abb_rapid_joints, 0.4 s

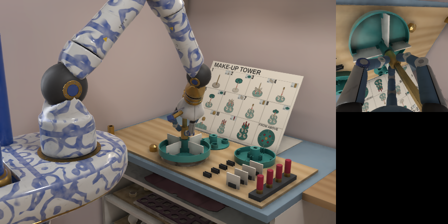R joints 4 38 0 115 62 33 -125, 524 91 116, 19 47 -86, 35 79 50, 19, tips 0 -14 144, 18 9 145, -17 8 145. Torso joints 582. Camera -367 -973 626, 58 76 -31, 79 -61 0
MoveAbsJ [3.5,38.2,0.0,114.6,62.2,32.5,-125.2], vmax, fine, tool0;
g_MoveTo 19.1;
Set_thumb [0.0,-13.6,143.6];
Set_index [18.0,8.6,144.9];
Set_middle [-17.0,8.5,144.9];
Set_torso [582.2];

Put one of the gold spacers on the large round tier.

MoveAbsJ [3.7,38.7,0.3,114.6,62.5,32.2,-125.7], vmax, fine, tool0;
g_MoveTo 3.7;
Set_thumb [0.0,-12.6,143.5];
Set_index [-3.0,1.7,133.8];
Set_middle [3.0,1.4,134.9];
